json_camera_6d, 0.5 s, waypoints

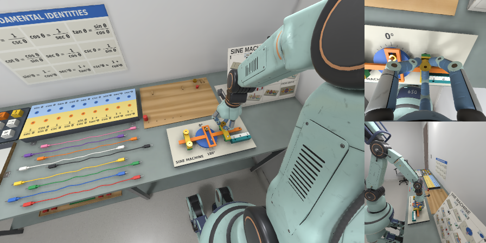R 188 9 671, 1 54 84, 98 16 -11, 18, tips 0 -17 146, 15 8 146, -15 9 146. Base. Camera 635, 0 -55 -84
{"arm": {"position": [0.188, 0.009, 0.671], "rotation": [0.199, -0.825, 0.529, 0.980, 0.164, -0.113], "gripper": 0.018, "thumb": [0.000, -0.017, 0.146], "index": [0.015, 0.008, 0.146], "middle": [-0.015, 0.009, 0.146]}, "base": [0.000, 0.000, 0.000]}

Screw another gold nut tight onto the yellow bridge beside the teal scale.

{"arm": {"position": [0.187, 0.008, 0.670], "rotation": [0.960, -0.237, 0.145, 0.278, 0.808, -0.519], "gripper": 0.003, "thumb": [0.000, -0.011, 0.143], "index": [0.007, 0.005, 0.142], "middle": [-0.008, 0.003, 0.142]}, "base": [0.000, 0.000, 0.000]}
